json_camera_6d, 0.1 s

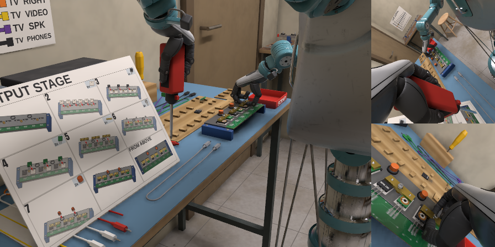R 202 -60 1272, -4 92 40, -85 -24 47, 2, tips 18 33 106, 19 58 107, 6 43 72. L -23 -108 819, -14 88 45, -51 33 -80, 34, tips 5 -15 123, 25 -62 125, 5 -67 126. Base. Camera 453, -1 -93 -37
{"right": {"position": [0.202, -0.060, 1.272], "rotation": [-0.525, 0.323, -0.787, -0.850, -0.239, 0.469], "gripper": 0.002, "thumb": [0.018, 0.033, 0.106], "index": [0.019, 0.058, 0.107], "middle": [0.006, 0.043, 0.072]}, "left": {"position": [-0.023, -0.108, 0.819], "rotation": [0.850, 0.338, -0.405, -0.509, 0.327, -0.796], "gripper": 0.034, "thumb": [0.005, -0.015, 0.123], "index": [0.025, -0.062, 0.125], "middle": [0.005, -0.067, 0.126]}, "base": [0.000, 0.000, 0.000]}

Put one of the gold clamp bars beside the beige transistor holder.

{"right": {"position": [0.202, -0.064, 1.270], "rotation": [-0.525, 0.323, -0.787, -0.850, -0.240, 0.469], "gripper": 0.000, "thumb": [0.018, 0.036, 0.104], "index": [0.020, 0.052, 0.105], "middle": [0.006, 0.043, 0.069]}, "left": {"position": [-0.023, -0.109, 0.819], "rotation": [0.850, 0.338, -0.404, -0.509, 0.326, -0.797], "gripper": 0.020, "thumb": [0.015, -0.056, 0.111], "index": [0.020, -0.037, 0.113], "middle": [0.005, -0.049, 0.119]}, "base": [0.000, 0.000, 0.000]}
